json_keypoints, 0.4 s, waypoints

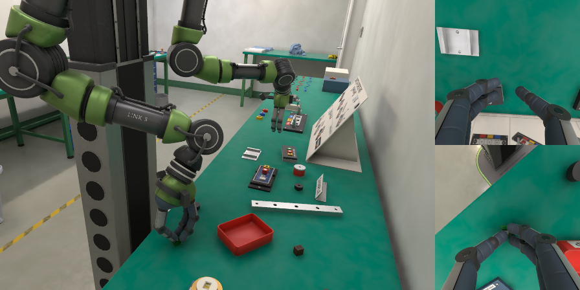R 181 -216 26, 1 2 -100, 54 84 2, 0, tips 0 -8 145, 12 8 147, -12 9 147. L 299 438 87, 0 0 -100, 2 100 0, 25, tips 0 21 146, 12 -20 147, -12 -20 147. Base. Camera 425 -707 490, -28 87 -40, 94 33 5
{"right": {"points": [179.8, -218.8, 146.1, 175.9, -224.6, 25.8, 186.7, -207.8, 26.3], "thumb": [0.0, -8.5, 145.2], "index": [11.5, 8.3, 147.4], "middle": [-11.5, 8.5, 147.0]}, "left": {"points": [299.0, 437.6, 206.9, 299.9, 459.9, 86.9, 298.9, 415.2, 86.9], "thumb": [0.0, 21.5, 145.5], "index": [11.5, -20.4, 146.9], "middle": [-11.5, -20.4, 146.8]}, "base": [0.0, 0.0, 0.000]}

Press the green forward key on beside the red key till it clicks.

{"right": {"points": [173.0, -221.5, 154.8, 175.5, -224.5, 34.5, 186.4, -207.8, 36.0], "thumb": [0.0, -3.7, 143.1], "index": [11.5, 2.3, 144.9], "middle": [-11.5, 3.7, 144.7]}, "left": {"points": [299.1, 437.4, 207.1, 300.0, 460.0, 87.1, 299.0, 414.7, 87.1], "thumb": [0.0, 22.0, 145.3], "index": [11.5, -20.1, 146.8], "middle": [-11.5, -20.1, 146.8]}, "base": [-0.1, -0.1, 0.000]}
